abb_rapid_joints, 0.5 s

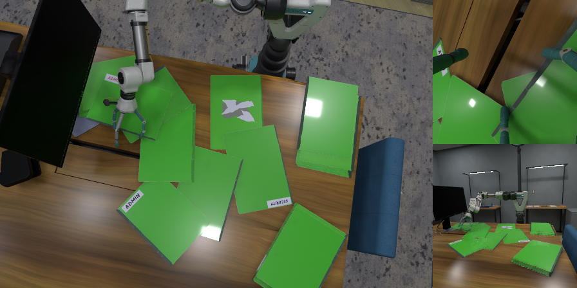R joints 65 102 -90 109 46 -26 -128, 531 -679 46, 63 -18 -75, -74 16 -66, 126, tips 0 -69 199, 61 35 199, -60 34 199. Torso joints 261. Base. Camera 884 -252 1418, -25 -1 -97, -8 100 1
MoveAbsJ [64.9,102.1,-89.6,109.1,46.5,-25.5,-127.6], vmax, fine, tool0;
g_MoveTo 126.0;
Set_thumb [0.0,-69.3,199.5];
Set_index [60.7,34.6,198.9];
Set_middle [-60.0,34.1,199.2];
Set_torso [261.2];
Set_base [0.0,0.0,0.0];

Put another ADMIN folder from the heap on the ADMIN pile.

MoveAbsJ [68.4,112.6,-99.1,118.9,35.8,-21.6,-120.1], vmax, fine, tool0;
g_MoveTo 126.9;
Set_index [61.0,37.1,198.7];
Set_middle [-60.0,35.1,200.2];
Set_torso [260.2];
Set_base [0.1,0.0,0.0];
